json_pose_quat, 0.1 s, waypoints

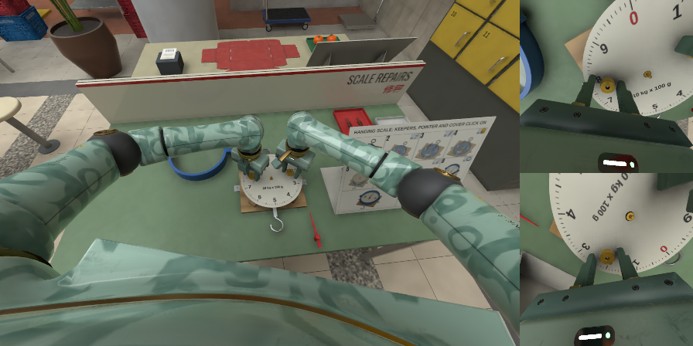R 480 -38 67, -1 0 -100, 40 91 0, 38. L 448 97 66, 0 0 -100, -39 -92 0, 38. Base. Head 9 58. Camera 111 11 632, 52 9 -85, 16 -99 0
{"right": {"position": [0.480, -0.038, 0.067], "rotation": [0.003, -0.206, -0.979, 0.001], "gripper": 0.038}, "left": {"position": [0.448, 0.097, 0.066], "rotation": [0.001, 0.980, -0.199, 0.001], "gripper": 0.038}, "base": [0.000, 0.000, 0.000], "head": [0.163, 1.014]}

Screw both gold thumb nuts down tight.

{"right": {"position": [0.481, -0.038, 0.066], "rotation": [0.003, 0.168, -0.986, 0.001]}, "left": {"position": [0.448, 0.096, 0.066], "rotation": [0.001, 0.984, 0.177, -0.001]}, "head": [0.176, 1.000]}
